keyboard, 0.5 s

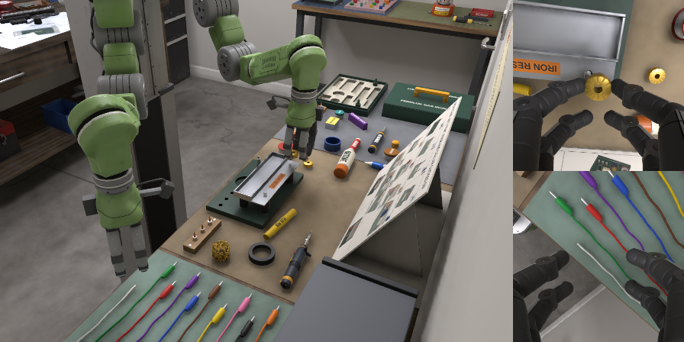R -220 559 572, 0 100 0, 33 0 -94, 56, tips 18 -36 147, 18 36 147, -18 36 147, -18 -36 146. L 113 590 964, 0 100 1, 40 -1 92, 22, tips 18 18 147, 18 -20 147, -18 -13 145, -18 14 145. Base. Camera 1551, 0 56 83, 100 -1 0

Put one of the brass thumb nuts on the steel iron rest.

R> x1 L> a5 f4 s10 e3 x15 index 0 1 0 middle 0 -1 -1 ring 0 -1 0
